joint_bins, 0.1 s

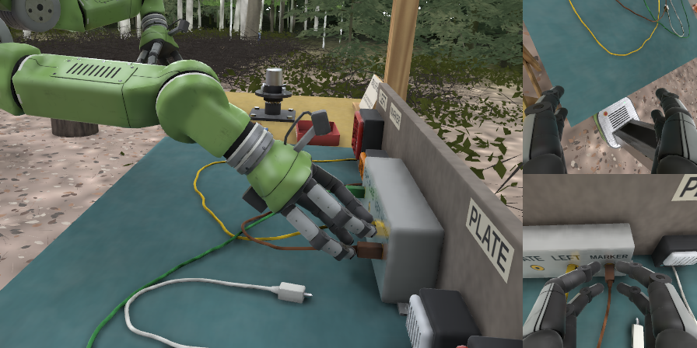R joints 7 2 40 47 22 -42 87, 729 -254 72, 80 1 -60, 1 -100 0, 19, tips 18 -20 146, 18 16 145, -18 18 145, -18 -17 145. L joints 56 -46 82 66 154 154 140, 339 327 138, 33 -53 -78, -43 -82 38, 126, tips 18 74 147, 18 -74 147, -18 -74 147, -18 74 147. Torso joints 801. Base. Camera 660 -822 335, -8 94 -32, 99 10 4

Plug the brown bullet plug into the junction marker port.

130 115 133 144 132 119 129 80 128 128 128 128 128 128 128 125 129 128 131 129 128 127 129 128 127 129 127 255 128 128 128 128 128 128 128 128 128 128 128 128 126 128 128 128
